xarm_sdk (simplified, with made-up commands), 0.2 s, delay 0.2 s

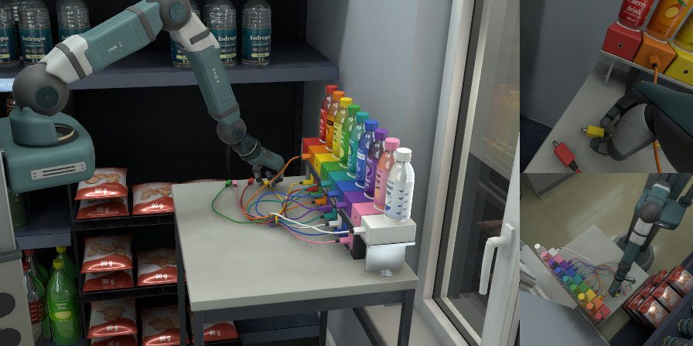R 660 55 18, 12 35 -93, 91 -42 -4, 11, tips 14 28 124, 15 65 126, 6 43 74. Base. Camera -174 -1384 752, 45 80 -39, 87 -48 1
arm.set_servo_cartesian([660.4, 55.1, 18.4, -177.6, -21.6, 64.1])
arm.set_gripper_position(95)
arm.move_thumb(14.5, 28.3, 123.8)
arm.move_index(15.3, 64.5, 125.7)
arm.move_middle(5.8, 43.4, 74.2)
base.move(0.0, 0.0, 0.0)

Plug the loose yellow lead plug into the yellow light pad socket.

arm.set_servo_cartesian([660.3, 54.7, 14.4, -177.7, -21.8, 63.9])
arm.set_gripper_position(42)
arm.move_thumb(14.5, 32.3, 124.8)
arm.move_index(15.4, 59.1, 125.6)
arm.move_middle(5.7, 44.1, 73.6)
